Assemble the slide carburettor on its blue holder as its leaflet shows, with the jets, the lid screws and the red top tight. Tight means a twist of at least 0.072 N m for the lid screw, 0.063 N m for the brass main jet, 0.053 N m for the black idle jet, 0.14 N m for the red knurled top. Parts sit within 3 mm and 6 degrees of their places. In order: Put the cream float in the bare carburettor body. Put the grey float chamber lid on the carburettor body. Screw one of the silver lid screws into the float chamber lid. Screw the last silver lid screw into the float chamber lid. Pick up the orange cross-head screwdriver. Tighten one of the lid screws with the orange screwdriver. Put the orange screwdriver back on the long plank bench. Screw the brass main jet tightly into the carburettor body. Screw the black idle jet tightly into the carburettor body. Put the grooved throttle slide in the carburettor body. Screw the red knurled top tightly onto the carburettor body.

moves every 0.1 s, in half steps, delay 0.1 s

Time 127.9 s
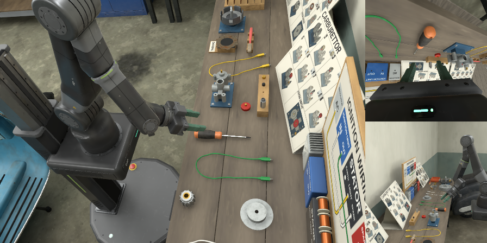C552 R476709400574564522472500596054e424578382

R495500482 B500510500
R494500479 B500511500
R495498477 B500512500
R495500475 B500512500
R493500475 B500513500
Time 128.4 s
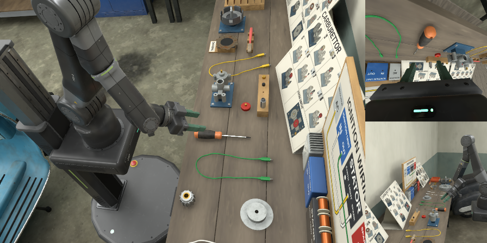C552 R476709400574564522472500596054e423578384

R494500473 B500514500
R494498471 B500515500
R493500470 B500515500
R493500470 B500516500
R493500468 B500516500
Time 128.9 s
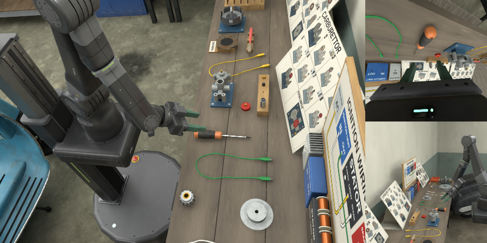C552 R476709399574564522472500596054e422578388

R493498468 B500516501
R493500468 B499517501
R494500467 B499517500
R492498466 B500517500
R491498468 B500517500
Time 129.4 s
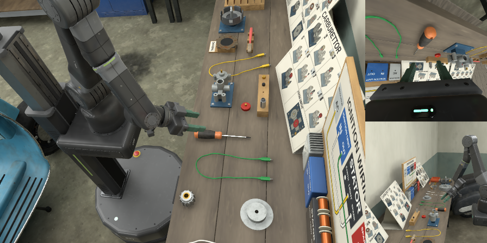C552 R476709399574564522472500596054e422578393

R493500468 B500517500
R493500468 B500516500
R495500469 B500516500
R494500471 B500516500
R494498473 B500515500
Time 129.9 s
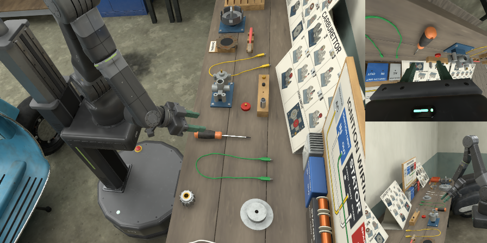C552 R476709399574564522472500596054e421578398

R492498472 B500514500
R494500473 B500513500
R495500475 B500513500
R495500477 B500512500
R494500479 B500511500
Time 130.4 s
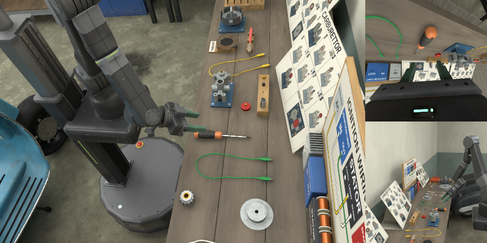C552 R476709399574564522472500596054e421579402

R496500480 B500510500
R497500482 B500509500
R496498486 B500508500
R497498489 B500507500
R497498491 B500506500
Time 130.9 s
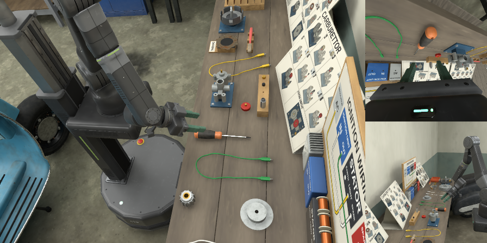C552 R476709399574564522472500596054e421580405

R498500493 B500505500
R499500496
R499500497 B500502500
hold
R499498502
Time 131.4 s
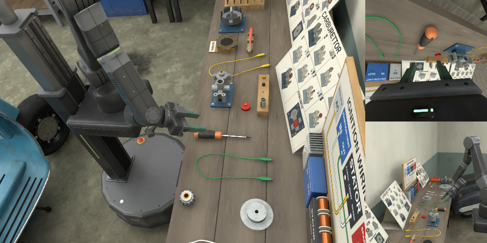C552 R476709399574564522472500596054e421580406

hold
hold
R501502503500502500500
R505512504499514496500
R509524505501528492500
R511534506501538490500
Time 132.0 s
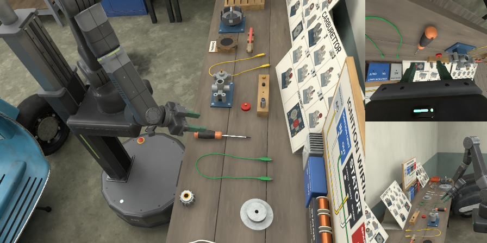C552 R476710399575563518476500597054e422581405

R511538506502544488500
R511540506500544487500
R508538502499540489500
R504536499500526494500
R504532501499512497500
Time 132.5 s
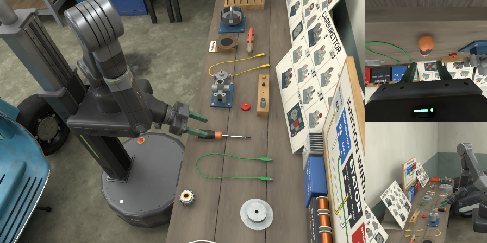C552 R479721400582556489514500599054e432596388

R503530503
R503530503
R504530501
R502526501500500500460
R499514502500500500460
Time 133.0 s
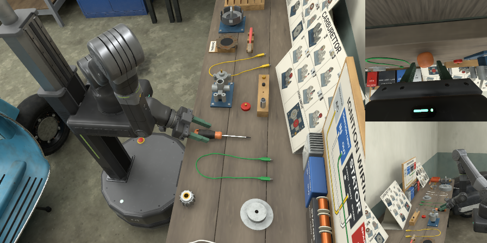C552 R481730400582555484519500598054e439609379

R499502502500500500460
R499498502500500500460
R499498502500500500490
R499498502500500500490
R499498502500500500490
